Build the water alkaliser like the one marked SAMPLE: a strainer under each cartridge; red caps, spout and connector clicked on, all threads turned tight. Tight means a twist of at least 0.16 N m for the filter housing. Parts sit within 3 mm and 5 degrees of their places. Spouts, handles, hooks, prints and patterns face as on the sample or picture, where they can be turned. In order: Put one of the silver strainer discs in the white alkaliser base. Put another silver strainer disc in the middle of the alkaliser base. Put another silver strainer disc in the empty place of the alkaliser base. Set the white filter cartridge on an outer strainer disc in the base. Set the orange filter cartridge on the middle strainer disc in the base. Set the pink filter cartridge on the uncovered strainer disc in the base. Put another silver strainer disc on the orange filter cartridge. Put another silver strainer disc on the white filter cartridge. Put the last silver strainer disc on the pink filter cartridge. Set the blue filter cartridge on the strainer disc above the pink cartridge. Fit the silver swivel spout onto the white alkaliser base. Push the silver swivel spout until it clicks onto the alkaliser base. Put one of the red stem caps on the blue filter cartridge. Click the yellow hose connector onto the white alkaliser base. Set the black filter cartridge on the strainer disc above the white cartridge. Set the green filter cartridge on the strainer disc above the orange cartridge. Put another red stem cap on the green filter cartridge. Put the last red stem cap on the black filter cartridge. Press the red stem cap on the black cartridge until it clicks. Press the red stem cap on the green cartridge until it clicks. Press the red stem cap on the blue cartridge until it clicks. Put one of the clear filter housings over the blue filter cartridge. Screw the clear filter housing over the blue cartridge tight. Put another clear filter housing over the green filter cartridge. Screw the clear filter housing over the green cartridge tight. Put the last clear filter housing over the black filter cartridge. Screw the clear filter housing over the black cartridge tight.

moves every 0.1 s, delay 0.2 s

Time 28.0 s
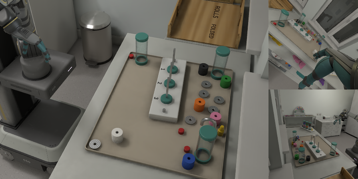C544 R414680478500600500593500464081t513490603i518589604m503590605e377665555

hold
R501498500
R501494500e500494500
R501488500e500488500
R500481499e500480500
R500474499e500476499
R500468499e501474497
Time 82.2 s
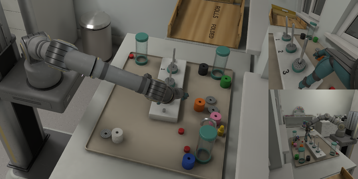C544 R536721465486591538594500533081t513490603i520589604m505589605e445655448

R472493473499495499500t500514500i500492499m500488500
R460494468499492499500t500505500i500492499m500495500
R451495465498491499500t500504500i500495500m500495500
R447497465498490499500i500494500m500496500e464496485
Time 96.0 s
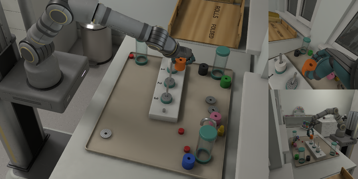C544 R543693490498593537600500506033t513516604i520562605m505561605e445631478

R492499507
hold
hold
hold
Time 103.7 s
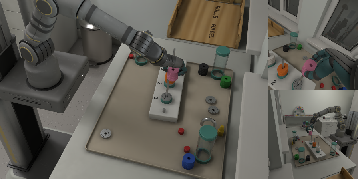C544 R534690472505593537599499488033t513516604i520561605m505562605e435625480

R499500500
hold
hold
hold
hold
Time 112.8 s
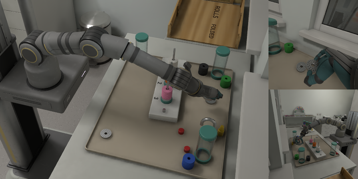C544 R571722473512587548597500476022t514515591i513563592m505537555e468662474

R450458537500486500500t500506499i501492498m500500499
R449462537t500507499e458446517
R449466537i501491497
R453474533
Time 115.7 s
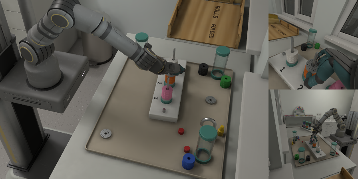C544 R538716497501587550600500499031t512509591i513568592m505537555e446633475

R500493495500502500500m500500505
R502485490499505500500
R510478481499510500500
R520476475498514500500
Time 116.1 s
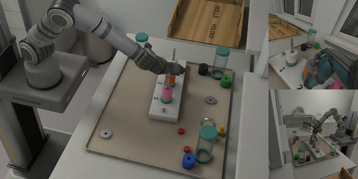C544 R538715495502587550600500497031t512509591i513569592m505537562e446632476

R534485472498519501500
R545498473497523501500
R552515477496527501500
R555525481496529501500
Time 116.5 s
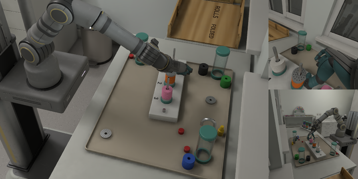C544 R545709488508588547598500482031t512509591i513569592m505537562e446631478

R554533486496529501500
R553537489496528501500
R549539493496526501500
R544539495496523501500
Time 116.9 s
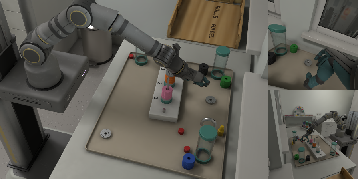C544 R563717482520590540588501452031t512509591i513569592m505537562e458640487

R534535498497518501500
R523530500498512500500
R512520501499507500500
R505511500
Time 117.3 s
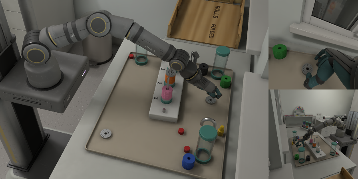C544 R577729480527591530573501432031t512509591i513569592m505537562e471660499

hold
hold
hold
hold
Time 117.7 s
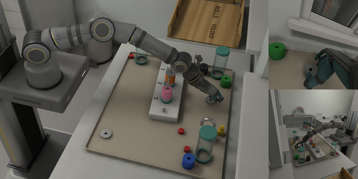C544 R579733480528592529570500429031t512509591i513569592m505537562e473668501

R499506499
R499512499t500502500i500498500
R499517499t501505500i501496500
R499517499
R499512499i501495500
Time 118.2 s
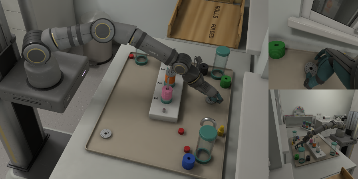C544 R579736480528591529570500429029t513511591i513568592m505537562e473669501

Rt501504500i501495500
Rt500499500i501495500
Rt500500499i500499499
R500501500t499503499i500496498m500500499
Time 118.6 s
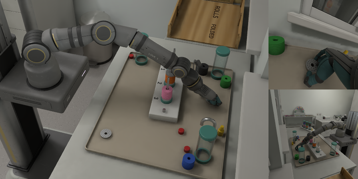C544 R579739480529591529570500429024t514514591i514564592m505537562e474671501

Rt499507499i500494498m500500497
R499496500t500508499i501493498
R499488500500498500500t500508499i501493498m500500497
R496476504500494500500i501494499m500500497
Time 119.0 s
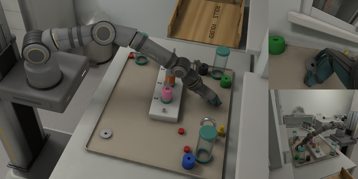C544 R579739480528591529570500429023t513514590i514562591m505537560e474671501

R490463510500489499500t500504499i500496499
R482456518500483500500i500497500m500500497
R475453526500478500500t501503499
R470455532500473500500i501496499m500500498
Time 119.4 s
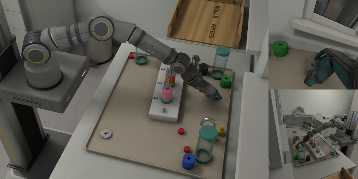C544 R577732482527591531575500434022t513515591i514563591m505537557e472665500

R467456536500471500500t501504499i501494498m500500498
R465458538500469500500i501493498
R464460539500469500500t500505499m500501498
R463463540501469501500t500506499i501492498
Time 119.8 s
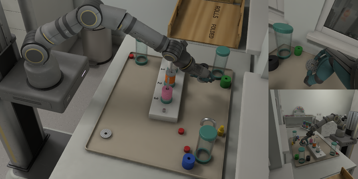C544 R567717492517592536591500458022t514515590i514563591m505537555e464647495

R462466540501470501500t500507499e474475493
R462469540501472501500
R463473540501475501500
R467480535501479501500
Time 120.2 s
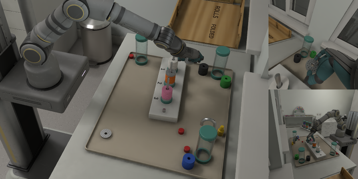C544 R553704507502592540600500495023t514515591i514563591m505538553e453634490

R474489527501485501500
R483496517501490500500
R491499509t500506498i501493498
R497500503500498500500t500504499i501496499
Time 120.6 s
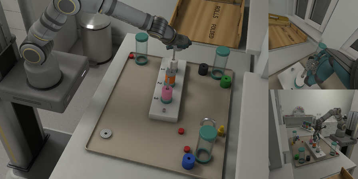C544 R544699516494591540599500514023t513515591i514563591m505538553e448631490

Rt500503499
Rm500500501
Ri500496499
R500500499
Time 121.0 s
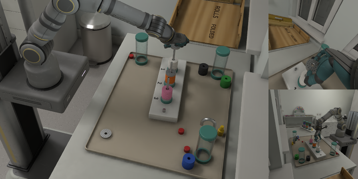C544 R542699518493591540599500517023t513515591i514563592m505538553e447630490

R499503499
R499506500
R499509500
R499511500
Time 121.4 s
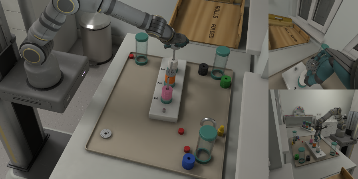C544 R542700518493591540599500517023t513515591i513563592m505538554e447630490

R500512499
R500515499
R500522499
R500530499t500502499i500497499
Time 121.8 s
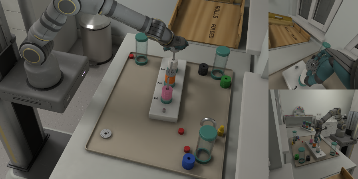C544 R542704518493591540599500517023t513515591i513563592m505538554e448631490

R500533499t500501500i500499500
R500529499t500499500i500501500
R500519499t500498500i500501500
Rt499498500i500502500
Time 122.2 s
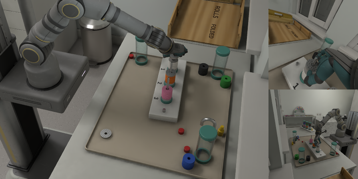C544 R542714518493591540599500517024t514515591i513564592m505538554e452634488

Rt499497500i499502500
Rt498495501i499505500m500500501
Rt499496500m500499504
Rt500498500m500500505
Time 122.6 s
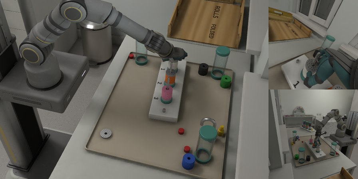C544 R542716518493591540599500517027t513512591i513566592m505538554e453635487

R500495498m500500505
R500486494m500500504
R500473487m500499503
R500459478501499500500m500499502
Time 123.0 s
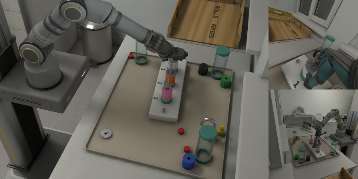C544 R542715518493591540599500517032t513509591i513570592m505537560e452634487

R495454467501497500500
R486455457501496500500m500500501
R475465449501495501500
R466477444502494501500
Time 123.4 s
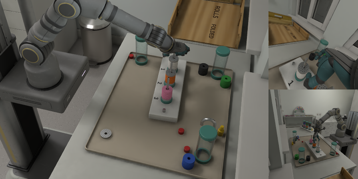C544 R542704511493591540598500518031t513509591i513570592m505536562e449632487

R459491443502494501500
R455502444502493501500
R453510446502493501500
R453515447502493501500
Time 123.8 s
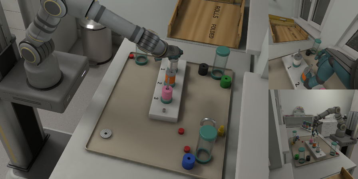C544 R531696493490590541597500524032t513509591i513570592m505537562e441627482

R453519449502493501500
R453523450502493501500
R453526452502493501500
R452528453502493501500
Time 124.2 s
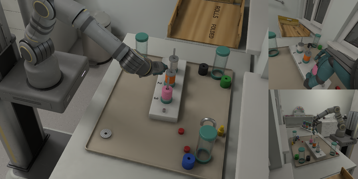C544 R516701475486590542595500532032t513509591i513570592m505537562e436626477

R453530454502493501500
R453531455502493501500
R453534456502493502500
R454535457502493502500
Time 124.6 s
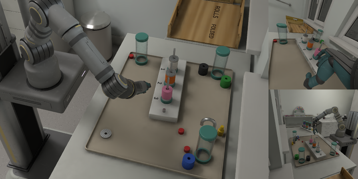C544 R498712458482588543592500540032t513509591i513570592m505537562e435630468

R455537459501494501500
R457537461501494501500e503522471
R462535467501496501500e503522474
R471531475501496501500
